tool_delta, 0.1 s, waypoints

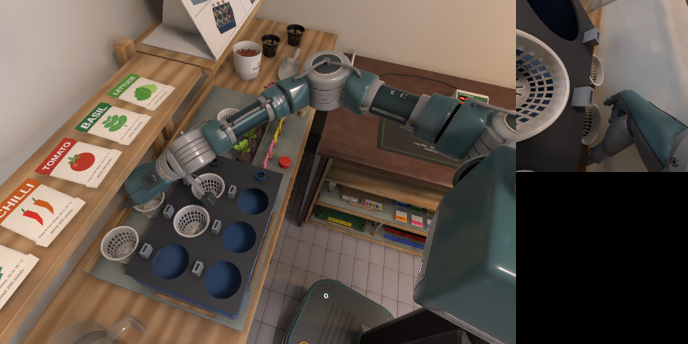R -251 631 384, -35 84 42, -76 0 -65, 71, tips 15 -12 123, 15 103 124, 6 44 74, -10 41 66, -21 39 60. Base. Camera 731, 4 81 59, 100 -5 0

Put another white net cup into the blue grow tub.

R511500516500500499495t500503501i500499500m500500500r500500498l500500498 B500500500
